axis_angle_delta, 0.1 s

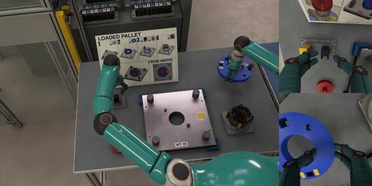R 629 -155 80, -1 0 -100, -83 55 1, 39, tips 0 -29 145, 12 27 146, -12 27 146. L 584 454 101, -1 6 -100, 0 -100 -6, 40, tips 0 29 146, 12 -28 146, -12 -28 146. Base. Camera -207 332 1233, 56 0 -83, -9 -99 -6

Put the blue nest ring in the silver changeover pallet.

right position: -0.3 1.3 0.5; rotation: -0.16 -0.18 -0.97 4.6; gripper: 2.4; thumb: 0.0 2.9 -1.1; index: 0.0 -2.0 -0.6; middle: 0.0 -2.0 -0.7
left position: 0.0 0.0 0.0; gripper: 4.0; thumb: 0.0 0.0 0.0; index: 0.0 0.0 0.0; middle: 0.0 0.0 0.0
base: 0.0 0.0 0.0
